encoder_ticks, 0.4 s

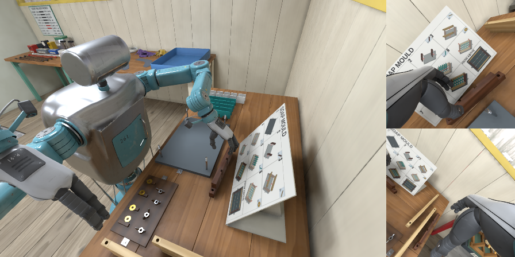R joints 113 72 -41 110 90 -115 34, 415 -387 367, 0 0 -100, 100 0 0, 96, tips 15 -12 123, 21 106 124, 4 106 125. L joints 110 26 -92 103 62 -79 75, 569 56 133, 0 1 -100, -100 9 0, 52, tips 15 -14 124, 21 -81 126, 4 -82 125. Torso joints 213. Base. Camera 688 -450 660, -33 70 -63, 92 38 -7
3338,2863,1579,3295,3075,737,2440,96,15,-12,123,21,106,124,4,106,125,3301,2339,1000,3220,2749,1144,2906,52,15,-14,124,21,-81,126,4,-82,125,213,0,0,2048

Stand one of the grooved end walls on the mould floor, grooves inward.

3337,2864,1579,3295,3076,738,2440,96,15,-12,123,21,106,124,4,106,125,3247,2298,969,3176,2683,1177,2937,39,16,-20,124,21,-75,125,4,-78,125,213,0,0,2048
